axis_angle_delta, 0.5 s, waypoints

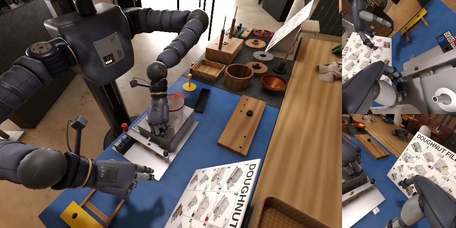R 539 -310 167, -16 27 -95, 87 50 -1, 96, tips 16 -10 124, 24 103 125, 6 103 126, -10 40 66, -21 39 59. L 487 -115 114, 20 8 -98, -40 92 0, 17, tips 15 -31 124, 24 -64 125, 6 -63 125, -10 -43 56, -22 -42 51. Base. Camera 762 -371 625, -43 50 -75, 80 60 -5

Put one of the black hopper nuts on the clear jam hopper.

right position: 0.0 0.0 0.1; thumb: 0.0 0.0 0.0; index: 0.0 0.1 0.0; middle: 0.0 0.0 0.0; ring: 0.0 0.0 0.0; little: -0.1 0.0 -0.1
left position: 0.1 0.1 0.1; rotation: 0.00 0.01 -1.00 4.9; gripper: 2.0; thumb: 0.0 0.2 0.0; index: 0.0 -0.1 0.0; middle: 0.0 -0.2 0.0; ring: 0.0 0.1 0.0; little: 0.1 0.0 0.1
base: 0.0 0.0 0.0
